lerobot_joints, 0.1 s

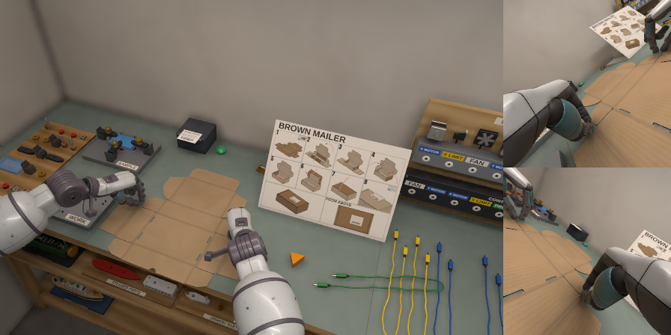R joints 74 39 -57 87 43 -37 20, 899 -141 24, 31 15 -94, 84 42 35, 0, tips 21 48 153, 25 70 155, 8 54 93. L joints 62 37 -37 87 45 -43 6, 894 217 24, 32 -14 -94, -86 37 -35, 0, tips 21 -48 153, 24 -70 155, 8 -54 93. Torso joints 471. Base. Camera 195 -451 1009, 69 26 -68, 38 -92 3
{"right_j1.pos": 74.0, "right_j2.pos": 39.1, "right_j3.pos": -57.1, "right_j4.pos": 86.9, "right_j5.pos": 42.6, "right_j6.pos": -37.4, "right_j7.pos": 20.0, "right_grip.pos": 0, "right_thumb_x.pos": 21.4, "right_thumb_y.pos": 48.1, "right_thumb_z.pos": 152.6, "right_index_x.pos": 24.6, "right_index_y.pos": 70.3, "right_index_z.pos": 155.3, "right_middle_x.pos": 8.5, "right_middle_y.pos": 54.3, "right_middle_z.pos": 92.6, "left_j1.pos": 62.2, "left_j2.pos": 37.3, "left_j3.pos": -36.6, "left_j4.pos": 87.5, "left_j5.pos": 44.8, "left_j6.pos": -43.3, "left_j7.pos": 5.9, "left_grip.pos": 0, "left_thumb_x.pos": 21.2, "left_thumb_y.pos": -48.5, "left_thumb_z.pos": 153.3, "left_index_x.pos": 24.3, "left_index_y.pos": -69.9, "left_index_z.pos": 155.2, "left_middle_x.pos": 8.5, "left_middle_y.pos": -54.4, "left_middle_z.pos": 93.0, "t1.pos": 470.8, "forward.pos": 0.0, "left.pos": 0.0, "turn_left.pos": 0.0}

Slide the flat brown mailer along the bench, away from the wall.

{"right_j1.pos": 71.2, "right_j2.pos": 41.8, "right_j3.pos": -55.8, "right_j4.pos": 92.7, "right_j5.pos": 40.3, "right_j6.pos": -38.9, "right_j7.pos": 22.9, "right_grip.pos": 0, "right_thumb_x.pos": 21.6, "right_thumb_y.pos": 45.9, "right_thumb_z.pos": 153.7, "right_index_x.pos": 24.6, "right_index_y.pos": 70.3, "right_index_z.pos": 155.3, "right_middle_x.pos": 8.4, "right_middle_y.pos": 54.9, "right_middle_z.pos": 92.5, "left_j1.pos": 58.6, "left_j2.pos": 39.2, "left_j3.pos": -35.5, "left_j4.pos": 93.4, "left_j5.pos": 42.4, "left_j6.pos": -44.6, "left_j7.pos": 9.4, "left_grip.pos": 0, "left_thumb_x.pos": 21.3, "left_thumb_y.pos": -42.8, "left_thumb_z.pos": 154.5, "left_index_x.pos": 25.0, "left_index_y.pos": -70.3, "left_index_z.pos": 154.7, "left_middle_x.pos": 8.4, "left_middle_y.pos": -54.5, "left_middle_z.pos": 92.5, "t1.pos": 470.5, "forward.pos": -0.1, "left.pos": 0.0, "turn_left.pos": 0.0}
